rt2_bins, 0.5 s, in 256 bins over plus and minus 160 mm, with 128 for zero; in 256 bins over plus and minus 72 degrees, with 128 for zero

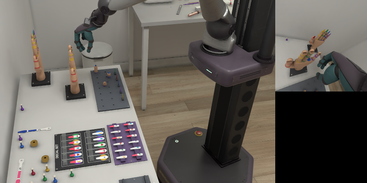R 568 -230 963, 0 0 -100, 58 -82 0, 17, tips 15 31 124, 24 62 126, 7 63 125, -10 40 66, -21 39 60. Base. Camera 922 966 1629, -37 -72 -58, -90 44 1

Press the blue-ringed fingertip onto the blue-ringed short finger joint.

0 92 142 73 128 128 78 209 128 128 128 128 128 128 128 128 128 128 128 128 128 128 128 128 128 128
